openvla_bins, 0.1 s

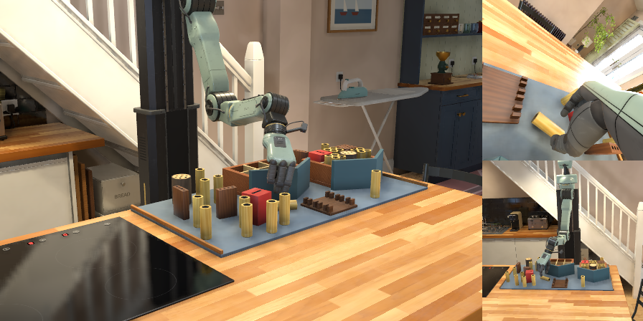R 113 89 1649, -12 97 23, 16 25 -96, 26, tips 19 25 149, 20 88 150, 8 52 89, -13 48 80. Base. Camera 1494, 0 -97 -25

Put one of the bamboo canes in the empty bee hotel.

131 128 128 127 126 137 57 128 128 128 128 128 128 128 128 128 128 128 128 128 128 128
